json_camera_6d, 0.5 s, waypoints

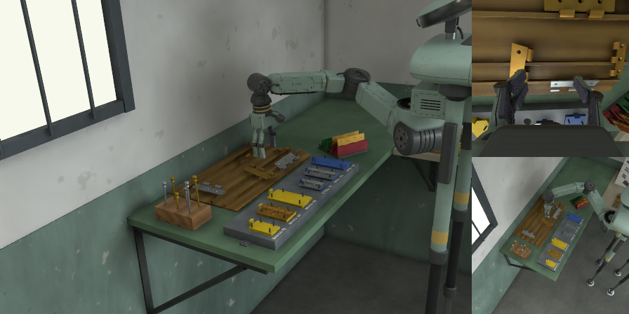R 110 -29 1849, 12 91 40, 56 -40 73, 84. Base. Camera 768, -6 -92 -38
{"arm": {"position": [0.110, -0.029, 1.849], "rotation": [-0.822, -0.133, 0.553, 0.555, -0.400, 0.729], "gripper": 0.084}, "base": [0.000, 0.000, 0.000]}

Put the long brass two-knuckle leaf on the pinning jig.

{"arm": {"position": [0.049, -0.053, 1.959], "rotation": [-0.812, -0.071, 0.580, 0.564, -0.352, 0.747], "gripper": 0.084}, "base": [0.000, 0.000, 0.000]}
